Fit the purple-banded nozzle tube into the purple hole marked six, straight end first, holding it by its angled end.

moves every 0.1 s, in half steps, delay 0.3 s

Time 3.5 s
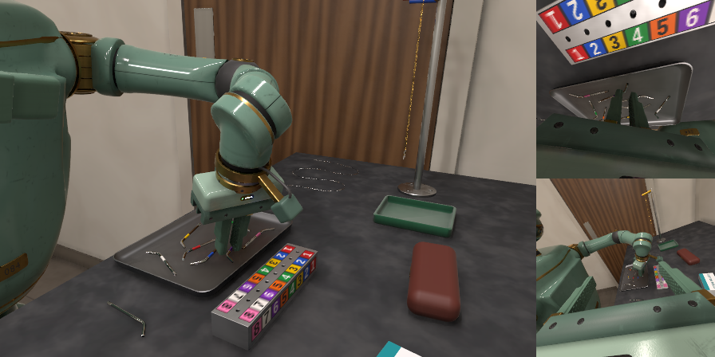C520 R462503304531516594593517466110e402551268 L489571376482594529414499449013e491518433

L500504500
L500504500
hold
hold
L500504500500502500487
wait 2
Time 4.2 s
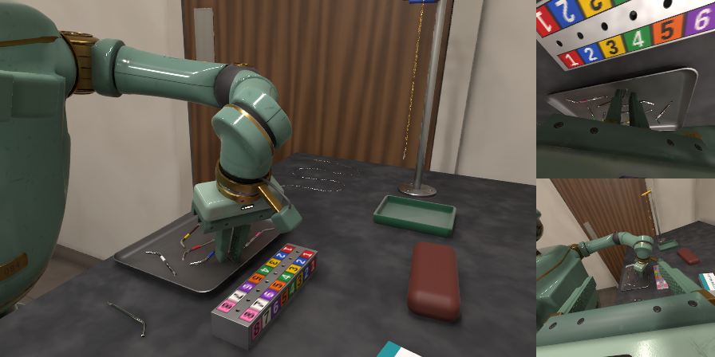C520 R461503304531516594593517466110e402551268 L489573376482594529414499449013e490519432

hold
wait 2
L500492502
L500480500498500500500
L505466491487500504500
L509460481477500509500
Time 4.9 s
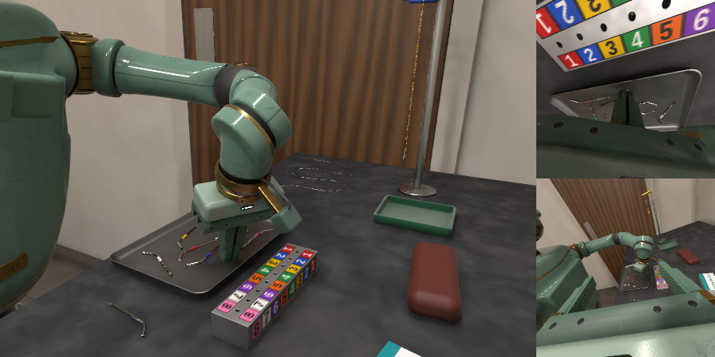C520 R461503304531516594593517466110e402551268 L489573376482594529413499450003e490519432

L514458474470500510500
L514456470466500511500
L513456467464502511500
L511456467464502511500
L511460467466502511500
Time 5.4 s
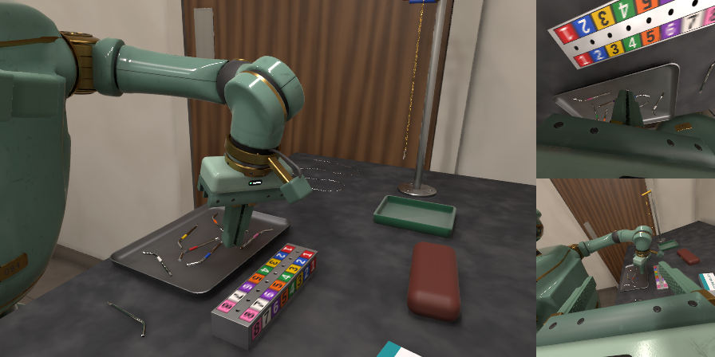C520 R462503304531516594593517466110e402551268 L491565373478596515414488451003e491517436

L511462467466500511500
L509464467464500511500
L508468469464502511500
L508470471464502513500
L508474473464500513500
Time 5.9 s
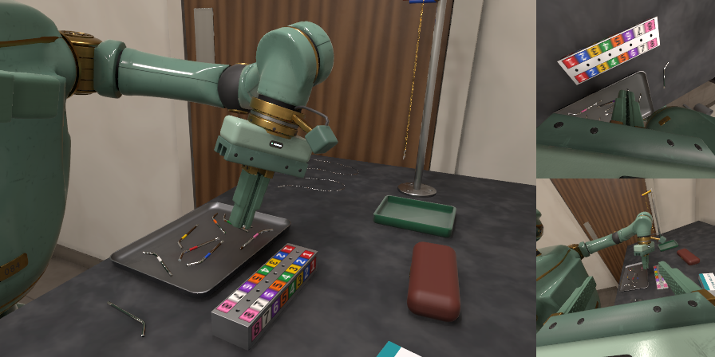C520 R462503304531516594593517466110e402551268 L495554364468593485415464460003e491520439

L506476473464500511500
L506478475464500511500
L507482477464500511500
L509486479464500511500
L507488481464500511500
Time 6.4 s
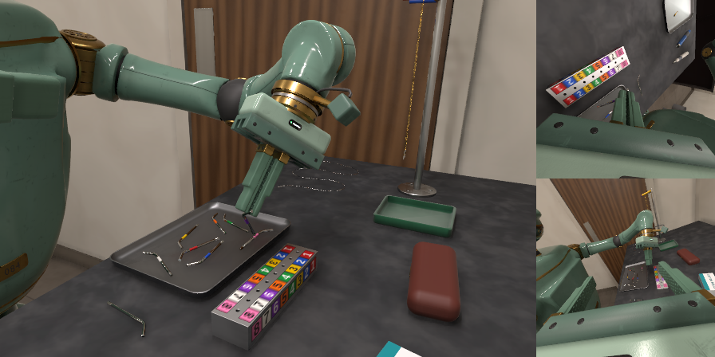C520 R462503304531517594593517466110e402551268 L497545355457577453420443479003e489529441

L507492481464500511500
L508496483464500511500e479548493
L510498487464498511500
L510502489464498511500
L507504491464498509500
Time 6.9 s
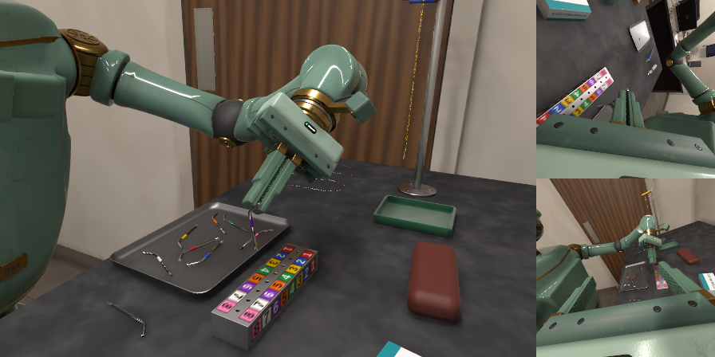C520 R462503304531517594593517466110e402551268 L500543350451556433426433498003e486538441

L505506493473500506500
L505506497481500505500
hold
hold
hold
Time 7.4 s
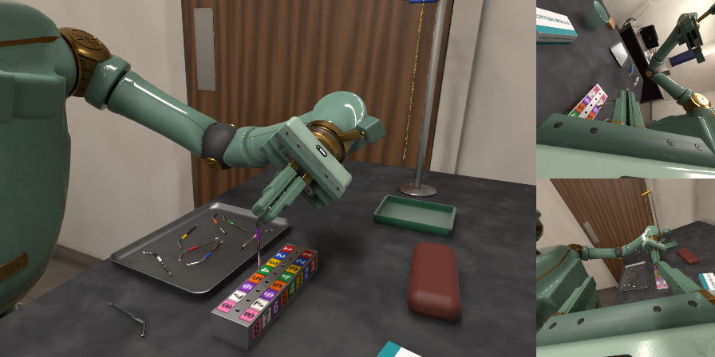C520 R462503304531517594593517466110e402551268 L502544348448529420432429519003e480549440

hold
hold
L500500500498500500500
L498498500
L496498501500500500500
L498498502
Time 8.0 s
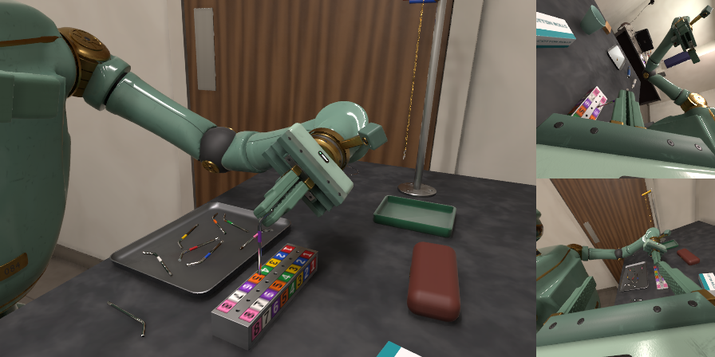C520 R462503304531516594593517466110e402551268 L503544347448525418433429522003e480550439

hold
hold
L496506497
L497512495
L499512496
L498508498
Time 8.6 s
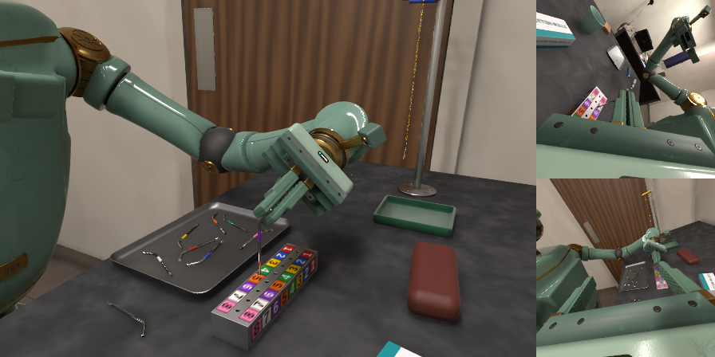C520 R462503304531516594593517466110e402551268 L502544347448525418433429522003e479550439

L498504500
hold
hold
L500502502
L500506502502500498500
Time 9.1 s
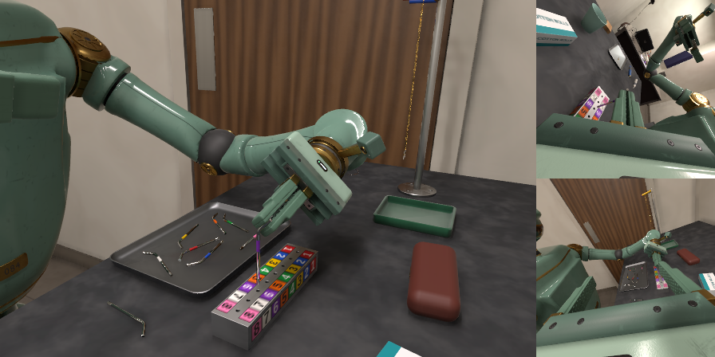C520 R462503304531516594593517466110e402551268 L502547346448525418433429522003e479551439

L500508502
L500506502
L498506502
L498504500
L498502500
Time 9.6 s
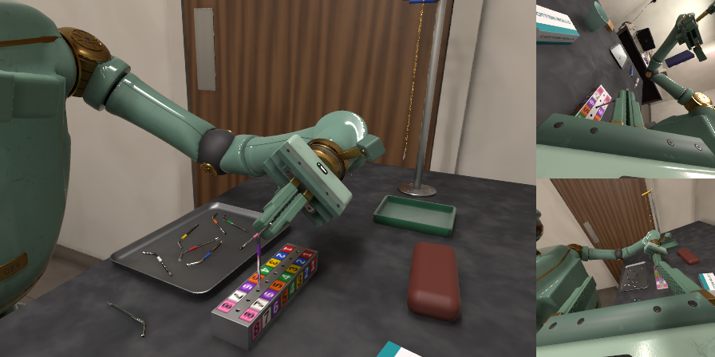C520 R462503304531516594593517466110e402551268 L502548347448526419432430521003e479551439

L498502500
L498504500
L500508500
L500508500
L500508502
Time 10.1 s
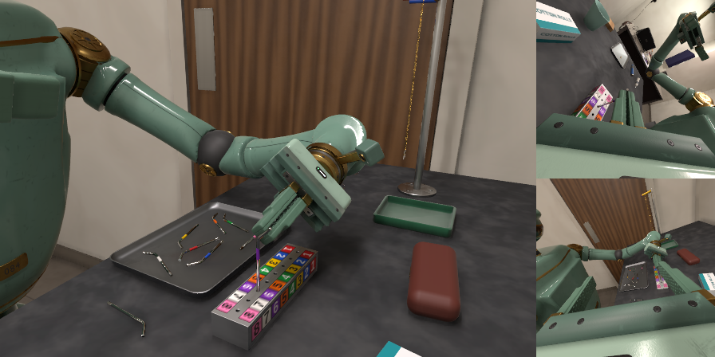C520 R462503304531516594593517466110e402551268 L502549347448526419432430521003e479551439

L500510502
L500510500
L498510500
L498510500
L500508502
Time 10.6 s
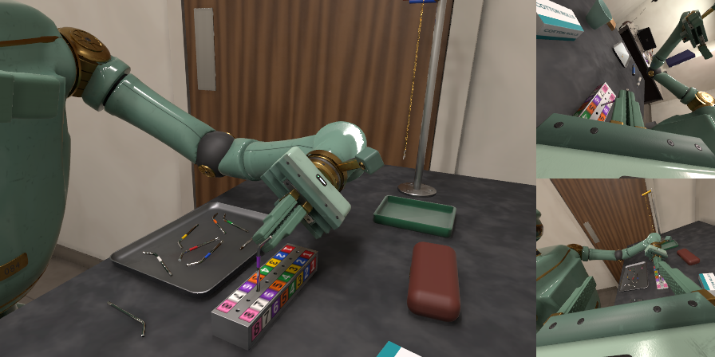C520 R462503304531516594593517466110e402551268 L502552347448526419432430521003e478552439

L500508502
L498506500
L498504500
L500502500
L500502502
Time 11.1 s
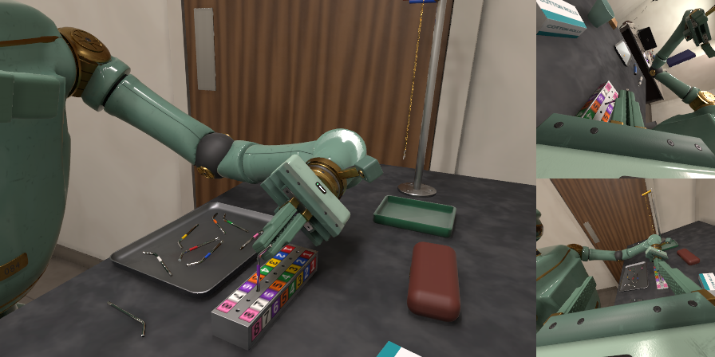C520 R462503304531516594593517466110e402551268 L502555347448526419432430521003e478553439

hold
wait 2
L500500500500500500518
hold
hold
L498498500
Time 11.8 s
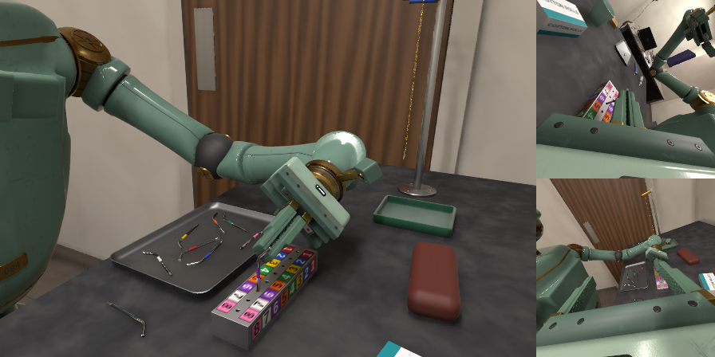C520 R462503304531516594593517466110e402551268 L502555347448526419432430521003e477553439

L501496506
L510492517
L518482529505500497521
L523470538513500492500
L525456540520500489526
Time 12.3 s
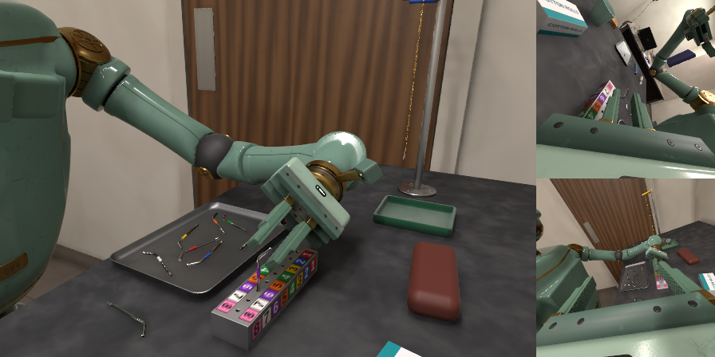C520 R462503304531516594593517466110e402551268 L502555347448526419432430521021e477553440

L523440538522500485500
L518432529525500483512
L511436520522500485500e526442502
L505454511516500490500
L501478504
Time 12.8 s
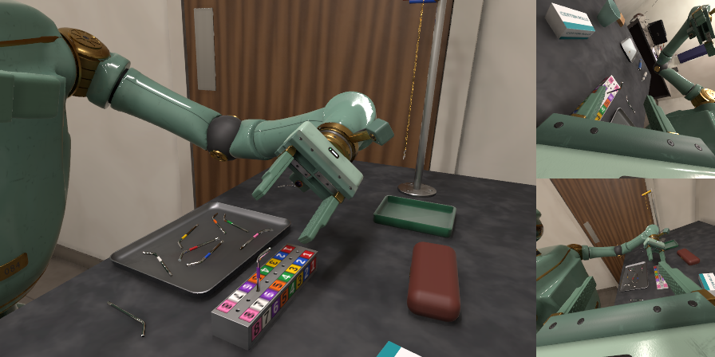C520 R462503304531516594593517466110e402551268 L508546356451540422427433512068e483543446

L500494502502502498500
hold
L498498500500500500500
hold
hold
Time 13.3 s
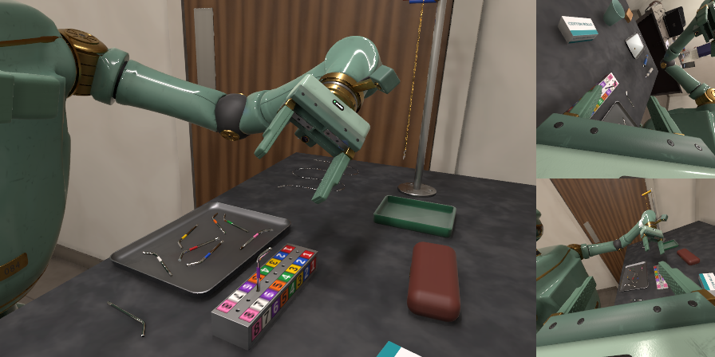C520 R462503304531516594593517466110e402551268 L510536359454552428422438505080e487534446

hold
hold
hold
hold
hold
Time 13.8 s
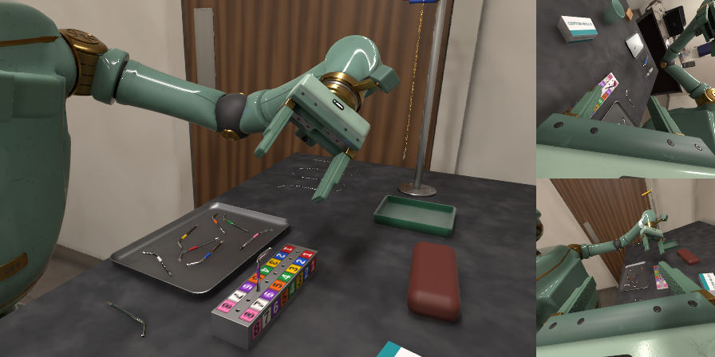C520 R462503304531516594593517466110e402551268 L510536359454552428422438505080e487534446

hold
hold
